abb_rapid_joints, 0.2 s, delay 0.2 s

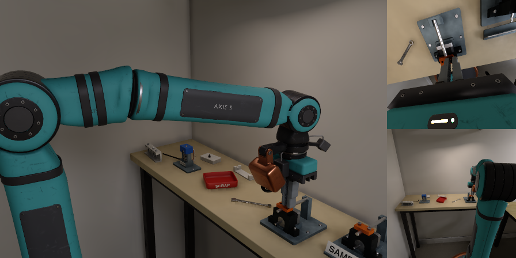R joints 62 -9 110 0 79 168, 297 -442 88, 0 0 -100, -76 -65 0, 6. Camera -504 -324 526, 94 13 -31, 13 -99 -1
MoveAbsJ [61.8,-8.9,110.0,0.0,78.8,167.8], vmax, fine, tool0;
g_MoveTo 6.2;

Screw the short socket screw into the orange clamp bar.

MoveAbsJ [61.8,-9.0,110.0,-0.1,79.0,167.8], vmax, fine, tool0;
g_MoveTo 21.2;
